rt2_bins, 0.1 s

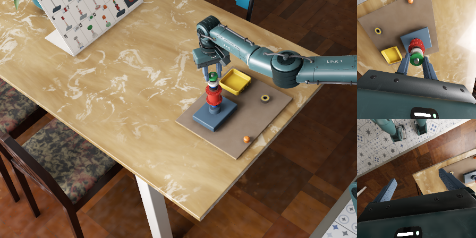R 286 40 364, 0 0 -100, 0 100 0, 110. L 568 477 216, -2 0 -100, 34 94 0, 33. Camera -449 1240 1573, 54 -32 -78, -60 -79 -9

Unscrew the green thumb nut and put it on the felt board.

0 128 128 128 128 128 128 0 128 128 128 129 128 170 253
